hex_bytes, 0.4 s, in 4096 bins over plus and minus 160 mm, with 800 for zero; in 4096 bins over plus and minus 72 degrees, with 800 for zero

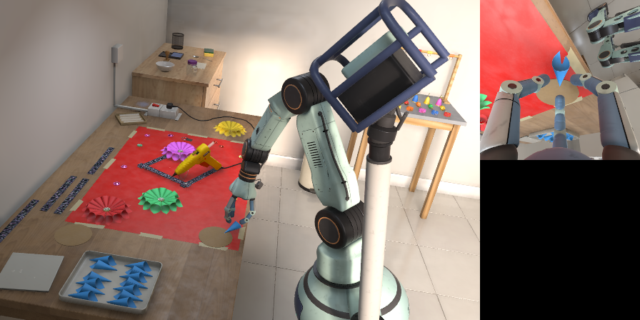R 98 922 1369, -15 98 -15, 31 -10 -94, 38, tips 0 -27 147, 23 14 147, -23 13 147. Base. Camera 1722, 6 45 89, 99 -13 0

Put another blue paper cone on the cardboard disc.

7E680C7BE8098027E1C808008648037B07CE8018407D4800800800800
